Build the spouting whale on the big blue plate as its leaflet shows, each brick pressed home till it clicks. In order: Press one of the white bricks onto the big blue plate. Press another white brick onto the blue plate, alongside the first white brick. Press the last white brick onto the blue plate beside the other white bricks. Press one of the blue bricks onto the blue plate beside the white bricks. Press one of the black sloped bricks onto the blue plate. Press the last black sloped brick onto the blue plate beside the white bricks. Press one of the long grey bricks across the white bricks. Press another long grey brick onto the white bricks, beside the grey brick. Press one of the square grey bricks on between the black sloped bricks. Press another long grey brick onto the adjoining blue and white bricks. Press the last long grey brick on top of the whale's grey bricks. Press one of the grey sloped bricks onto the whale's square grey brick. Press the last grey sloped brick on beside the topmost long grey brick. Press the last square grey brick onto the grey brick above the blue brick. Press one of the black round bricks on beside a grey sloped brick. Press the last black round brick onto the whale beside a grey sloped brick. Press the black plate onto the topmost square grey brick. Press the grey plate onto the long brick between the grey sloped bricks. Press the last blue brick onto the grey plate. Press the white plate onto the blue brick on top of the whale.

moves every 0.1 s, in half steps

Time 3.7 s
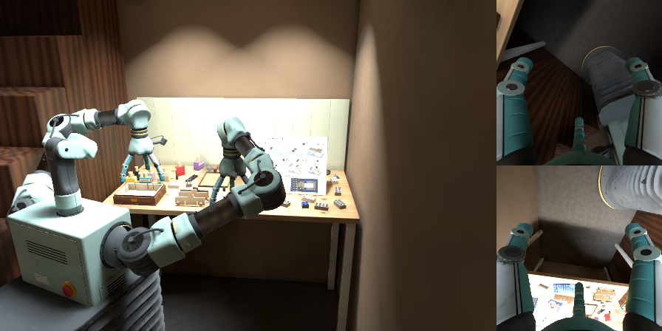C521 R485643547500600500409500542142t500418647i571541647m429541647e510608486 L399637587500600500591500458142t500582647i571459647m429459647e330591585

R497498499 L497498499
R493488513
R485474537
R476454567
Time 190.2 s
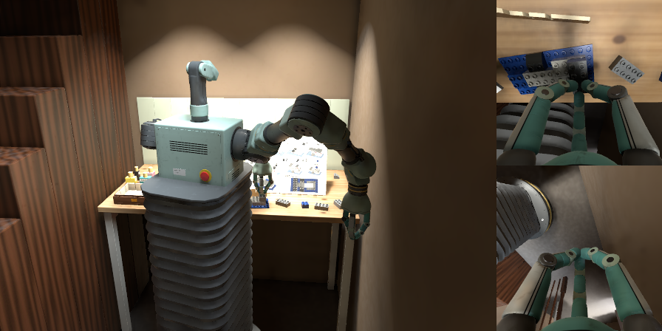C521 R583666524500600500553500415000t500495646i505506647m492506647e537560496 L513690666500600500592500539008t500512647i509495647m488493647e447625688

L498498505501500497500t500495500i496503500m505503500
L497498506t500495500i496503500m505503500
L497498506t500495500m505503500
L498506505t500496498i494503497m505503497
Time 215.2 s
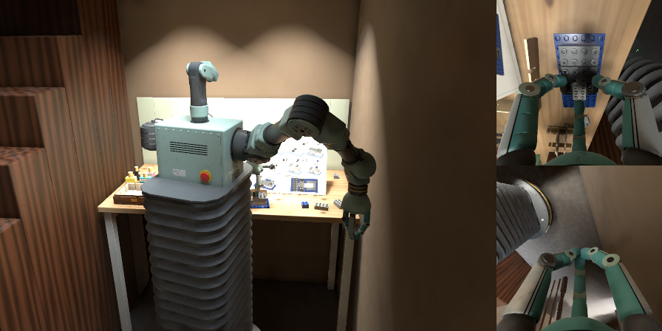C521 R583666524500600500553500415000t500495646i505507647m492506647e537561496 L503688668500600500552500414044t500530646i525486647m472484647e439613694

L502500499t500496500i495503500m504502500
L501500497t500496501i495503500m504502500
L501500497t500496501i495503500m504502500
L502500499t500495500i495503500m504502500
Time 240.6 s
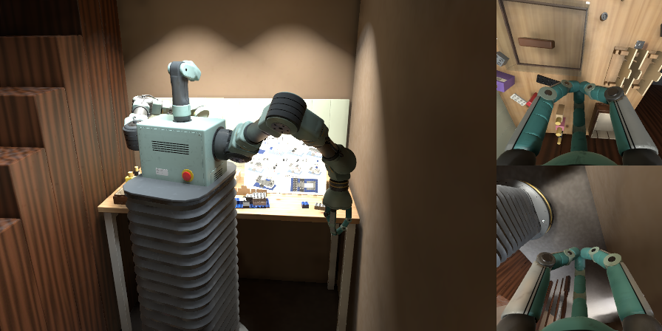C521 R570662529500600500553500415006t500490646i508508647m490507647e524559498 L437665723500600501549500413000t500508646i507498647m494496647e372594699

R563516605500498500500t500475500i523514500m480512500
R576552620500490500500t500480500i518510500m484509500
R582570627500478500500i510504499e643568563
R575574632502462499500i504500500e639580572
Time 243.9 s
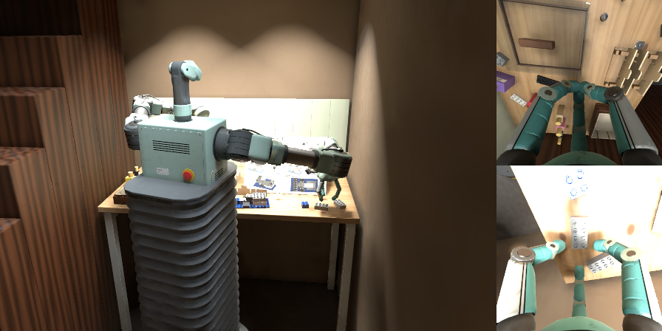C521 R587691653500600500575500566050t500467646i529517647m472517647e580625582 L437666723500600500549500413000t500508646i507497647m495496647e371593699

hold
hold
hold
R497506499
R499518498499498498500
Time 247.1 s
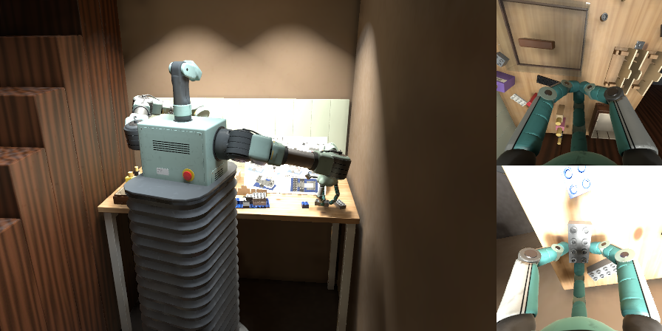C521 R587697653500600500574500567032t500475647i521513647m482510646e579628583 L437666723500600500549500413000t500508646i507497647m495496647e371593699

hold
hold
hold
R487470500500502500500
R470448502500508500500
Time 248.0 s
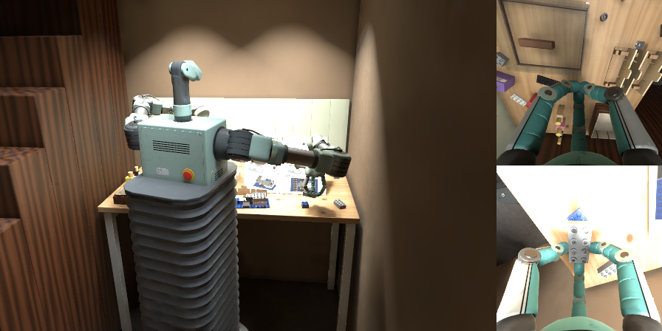C521 R569687655500600500591500541032t500475647i521513647m482510646e579626584 L437666723500600500549500413000t500508646i507497647m494496647e371593699

R342474521500614500500t500505499i496494498m502498499e475548560
R346476519500622500500t500506498i495494497e469550570
R352476518500626500500m503498498e462552578
R358478517501626502500i495494497
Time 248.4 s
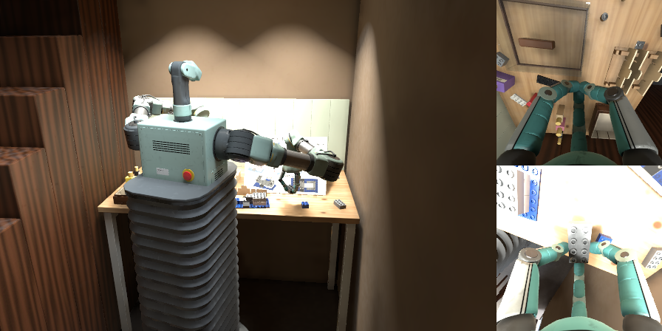C521 R545683659501600499597499476031t500475647i521512647m483510645e575633594 L437666723500600500549500413000t500508646i507497647m495496647e371593699

R363478517501624502500t500505498m502498499
R367480517501622502500e454524589
R367480517500622500500e455502596
R367480517500622500500e452492599
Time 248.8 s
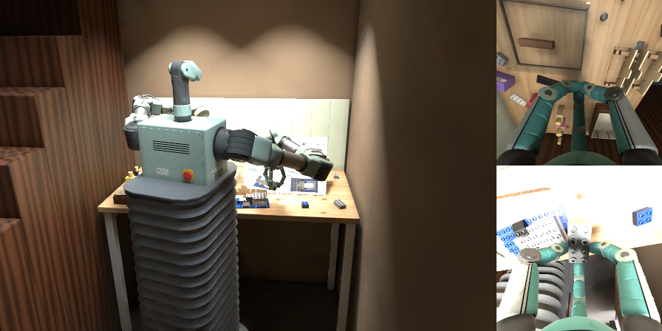C521 R523680662500600500560500420031t500474647i521512646m482510645e568639608 L437666723500600500549500413000t500508646i507497647m494496647e371593699

R364480516500620500500e443494602
R363480517501618502500e434496602 Li494504497
R358484517499614503500e423496603 Lm505503497
R350494519499612503500e410494605
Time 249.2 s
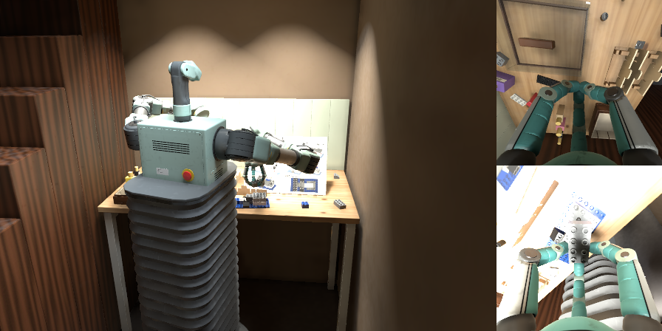C521 R504678665500600500507500400031t500474647i521512646m482510645e558637624 L437666723500600500549500413000t500508646i507497647m494496647e371593699

R360514516498600501500e408504593
R381538514500582500500e416516568 Lt500496499
R419554508500558500500e441524538 Li495503497
R454556503501534502500e469522514
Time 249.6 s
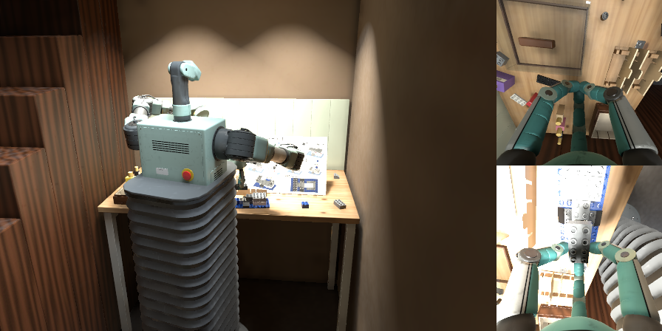C521 R482684668500600499456499410031t500474647i521512646m482510645e544639637 L437666723500600500549500413000t500508647i507497647m494496647e371593699

R482544500i496494498m501499499e489514501 Lt500496498
R496528497501506502500t500504499i497496499m500499500e499504498
R501514497e502498499
R501504497502502499500e502498499
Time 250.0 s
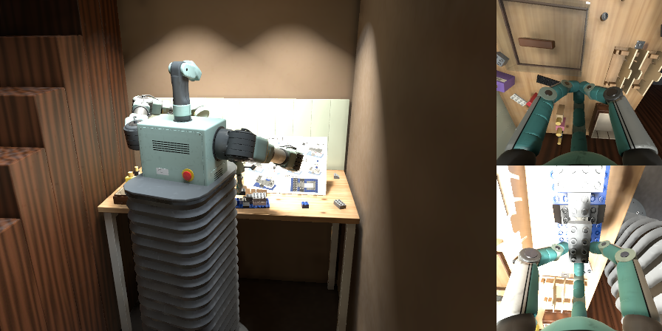C521 R481689668499600499452499412032t500474647i522512647m482510646e543640637 L437666723500600500549500413000t500508646i507497647m495496647e371593699

Rt500505498
hold
hold
hold
hold
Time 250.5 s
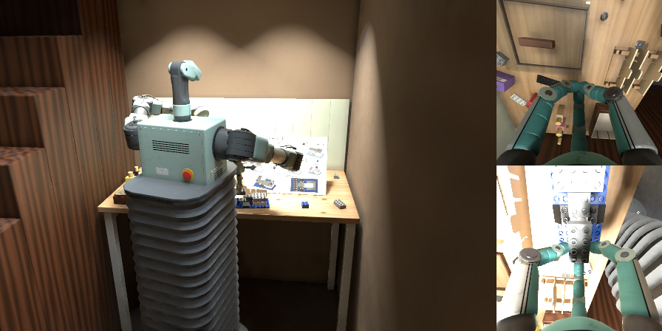C521 R481689668500600500452500412031t500475646i522513647m482510646e543640637 L437666723500600500549500413000t500508646i507497647m495496647e371593699

hold
hold
R501498497i495495498m501500500
R503498496
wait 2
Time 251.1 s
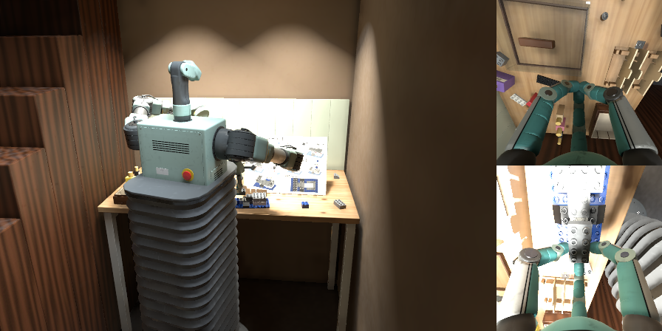C521 R481689668500600500452500412031t500475646i522513647m482510646e543640637 L437666723500600500549500413000t500508646i507497647m495496647e371593699

hold
hold
R501502497500496500500
R501508497500494500500e503496501
R501516497e503496501 Lt500497498
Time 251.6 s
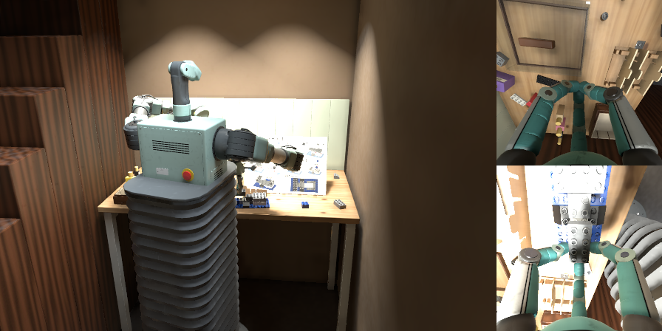C521 R481690667500600500454500411031t500475646i522513647m482510646e543640637 L437666723500600500549500413000t500508646i507497647m495496647e371593699

R501520497e504496500
R501520497i495494497e502498499
R501520497t500505498m502499499e501502497
R502514499e502498499
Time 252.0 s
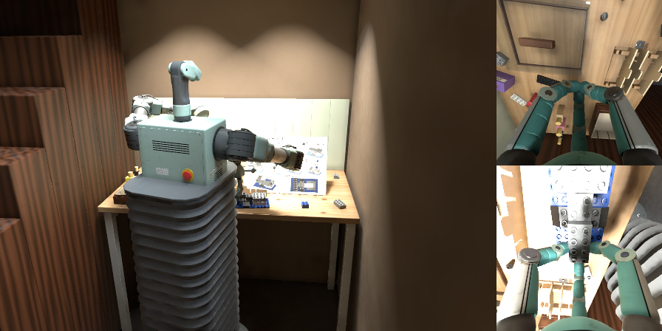C521 R481693668500600500454500411031t500475646i522513647m482510646e544640637 L437666723500600500549500413000t500508646i507497647m494496647e371593699

R503512496i495494498e504494500
R504508498e505490502
R504506498e505490502
R503504496e505488502
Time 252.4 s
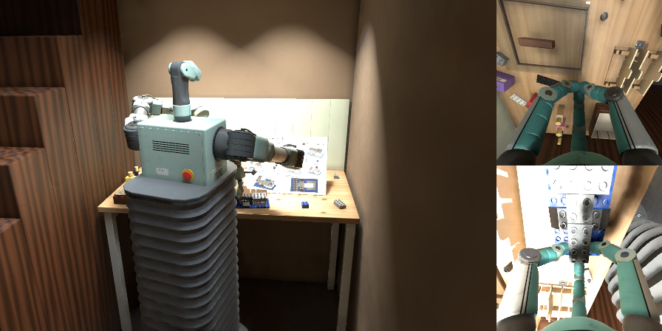C521 R482695668500600500454500411031t500475646i522513647m482510646e545638637 L437666723500600500549500413000t500508646i507497647m494496647e371593699

R504502495e504490500
R503500494e504492500
Rt500503499i496495498m501500500
R501500497
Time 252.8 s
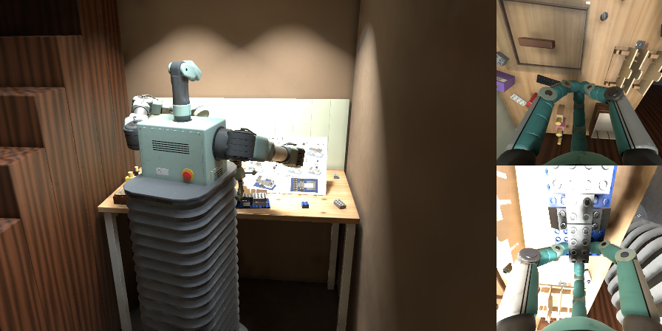C521 R482695667500600500454500411031t500475646i522512647m482510646e545637637 L437666723500600500549500413000t500508646i507497647m494496647e371593699

R500498500t500504499i495494498m501499500
R500498504t500505499i494494498m502499499
R500498504t500506499m503498499
Ri494494497
R501500497t500505498m502499499
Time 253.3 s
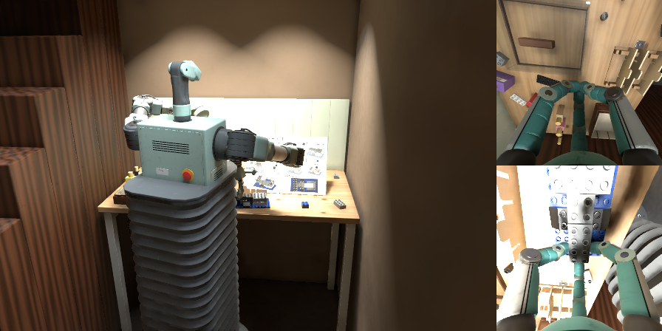C521 R482695668500600500454500411031t500475647i522513647m482510646e545637637 L437666723500600500549500413000t500508646i507497647m494496647e371593699

R500500496
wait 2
R500498496t500504499i496495498
R500496496t500501500i499498500m501500500
R501494497t500499500i501500500m499501500
R501492497t500498500i502501500m498501500
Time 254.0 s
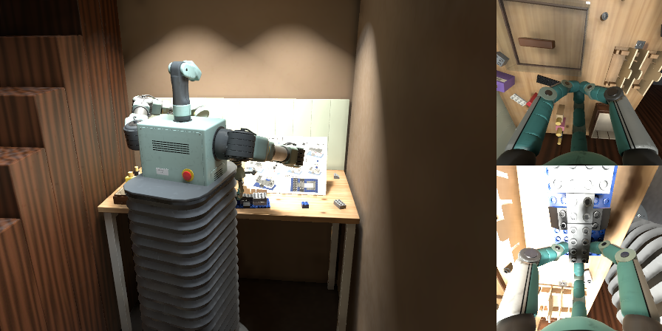C521 R482695668500600500454500411032t500474647i522513647m482510646e545637637 L437666723500600500549500413000t500508646i507497647m494496647e371593699

R501486497t500498500i502501500m497501500
R501478497m498501500
R499470498m498501500
R499466498m497502501
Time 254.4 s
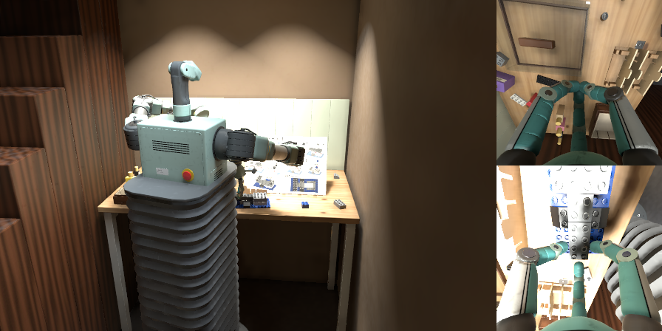C521 R482693668500600500454500411037t500472647i524514647m479511646e546635638 L437666723500600500549500413000t500508646i507497647m494496647e371593699

R499472498m497502501
hold
Rm499501500
Rm499501500
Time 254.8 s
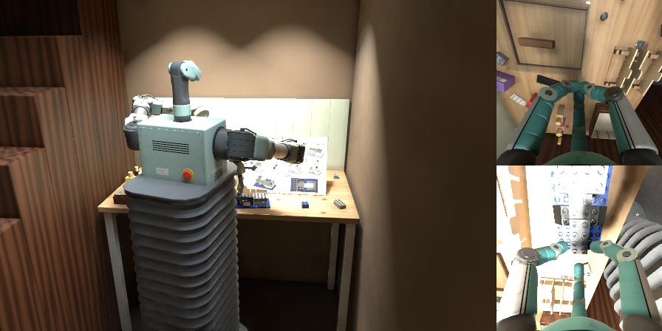C521 R482690668500600500454500411039t500472647i524514647m476513647e546633639 L437666723500600500549500413000t500508646i507497647m494496647e371593699

R501498497
hold
R503498496t500505500i495497500m504498500
R505498497
R506498499t500505500i495497500m504498500
R508498498t500505500i495497500m504498500
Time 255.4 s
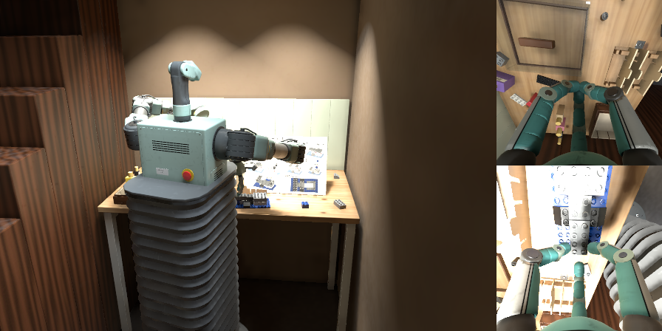C521 R482690668500600500454500411030t500477647i519511647m479512647e546633638 L437666723500600500549500413000t500508646i507497647m494496647e371593699

R509498500t500505500i495497500m504498500
R509498500t500505500i495497500m504498500
R508498498t500505500i494497499m504497500
R508498498t500505500i495497499m504497500
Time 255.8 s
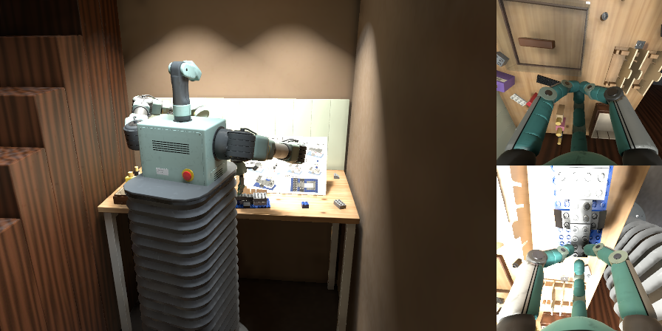C521 R484690668500600500454500411018t500483647i514508647m484509647e547633638 L437666723500600500549500413000t500508646i507497647m494496647e371593699

R508498498t500505500i495497500m505497500
R508498498t500505500i496497500m505498500
R508498498t500505500i496497500m505498500
R508498498t500505500i495497500m505497500
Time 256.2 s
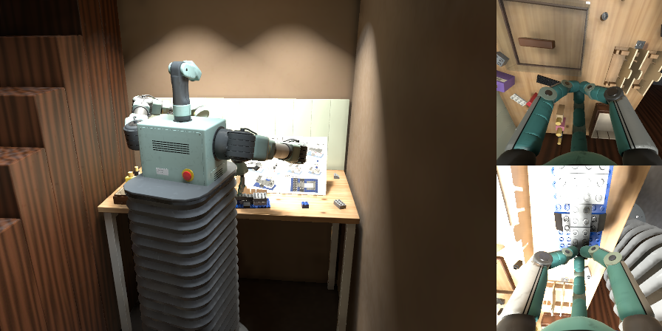C521 R485690668500600500454500411007t500489647i509505647m489507647e548632637 L437666723500600500549500413000t500508646i507497647m494496647e371593699

R508498498t500505500i495497500m505497500
R508498498t500505500m505497500
R508502498t500503498i496498497m503498498
R505510497t500506497i493496496m507496496
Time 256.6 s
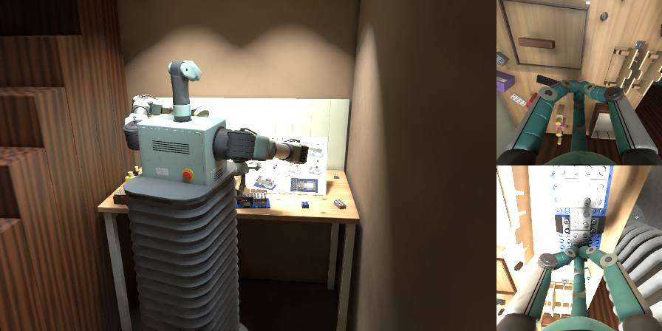C521 R486690668500600500454500411000t500493648i506504648m492504648e549632636 L437666723500600500549500413000t500508646i507497647m494496647e371593699

R504518498t500506497
R501524497 Li496503497
R501528497t500510495i487492492m512493493
R500536496t500520488i475485480m524486482
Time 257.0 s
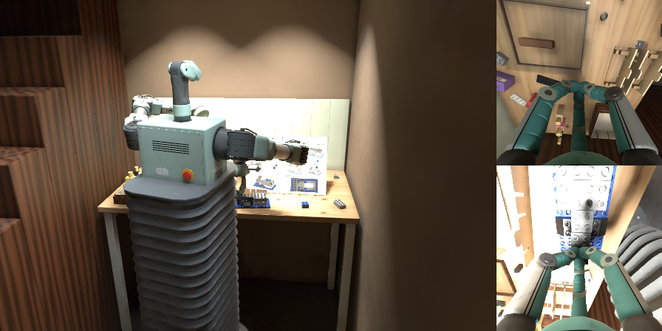C521 R487691669500600500454500411000t500494647i506504647m493504647e549633636 L437665723500600500549500413000t500508646i508497647m495496647e371593699

R501538493t500529479i465479466m534480468 Lm504502498
R501542493t500529479i465479466m534480468
R501540493
hold
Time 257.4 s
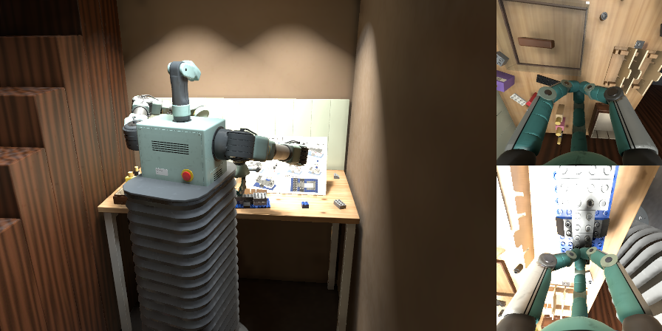C521 R486692669500600502454501411000t500496645i505504647m495504645e549634636 L437665722500600501549500413000t500508646i508497647m495496647e372594699

R503532492t500527481
R503518492
R503498492
R503476492
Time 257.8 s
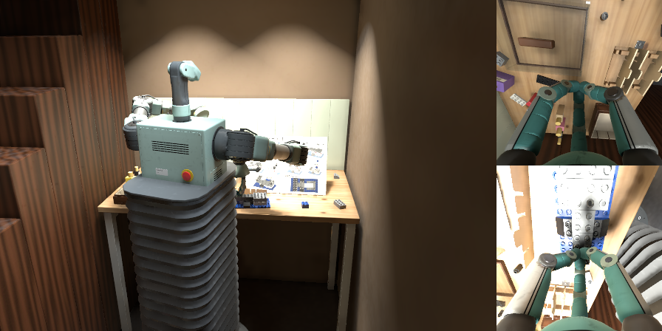C521 R486692669500600501454501411000t500496645i505504647m495504645e549634636 L437666723500600500549500413000t500508646i508497647m495496647e372594699

R503466492
R499466494t500528480
hold
hold
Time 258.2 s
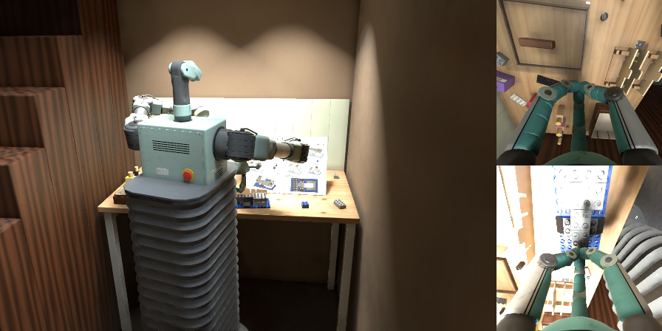C521 R487688668500600500454500411000t500495646i505504647m495504646e549631636 L437666723500600500549500413000t500508646i508497647m495496647e371593699

Lt500496499
hold
R502498499 Lt500496498i495503497
Rt500527479
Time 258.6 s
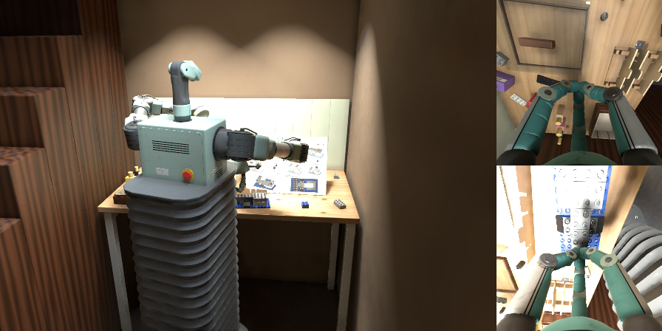C521 R486688668500600500454500411000t500495646i505504647m495504646e549631637 L437666723500600500549500413000t500508647i508497647m495496647e371593699

R510484497t500522483i470482471m528483473
R523460497500502500500t500502493i490494488m509495489
R559450496500510500500t500483499i515509499m485509500
R604460496500522500500t500471501i525515501m475515502
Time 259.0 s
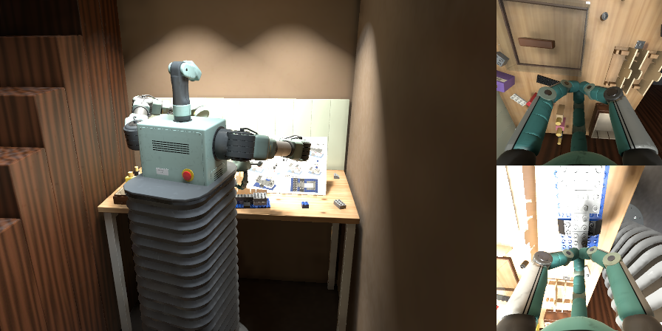C521 R490684668500600500453500412001t500491643i507504644m493504643e552628635 L437666723500600500549500413000t500508646i508497647m495496647e371593699

R646482494500536500500m477514504
R668498494500546500500t500486502
R676504492500554500500m495503500
R678506491500560500500t500500501i501500500m499501500
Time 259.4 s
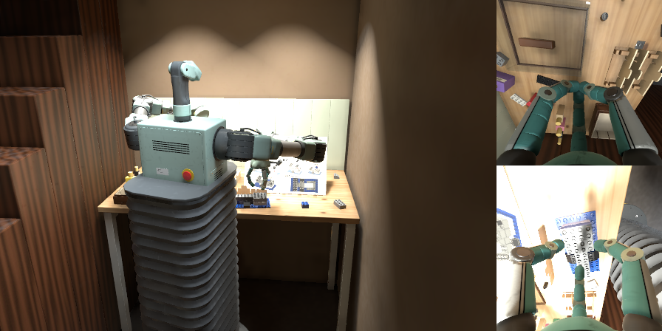C521 R514682668500600500434499425053t500465647i529518647m470518647e566625619 L437666723500600500549500413000t500508646i508497647m495496647e371593699

R677506494500566500500t500501500
R677508494499570498500m501499500
R675508495499570498500
R677506494501572497500t500501500i499499500 L499498498
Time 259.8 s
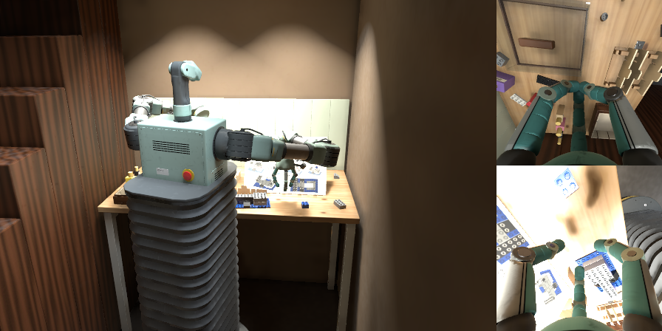C521 R543684667499600499411499455052t500466647i529517647m471517647e574623604 L437666723500600500549500413000t500508646i508497647m495496647e371593699

R677506494502570499500
R676506492502568499500
R674506493500564500500
R674506493501560497500
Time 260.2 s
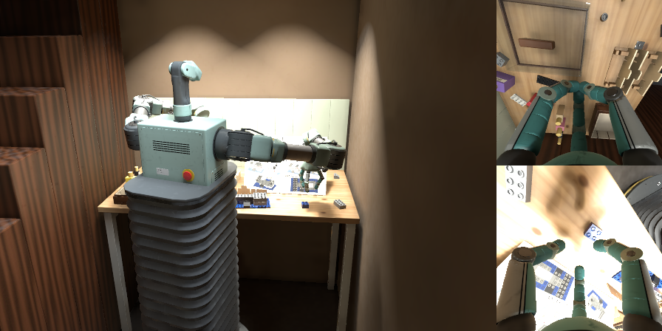C521 R569685666499600500401499487050t500467647i528517647m471517647e577622595 L437666723500600500549500413000t500508646i508497647m495496647e371593699

R666506495501552497500
R653506495501544497500
R622512495499530498500
R579524495499518498500
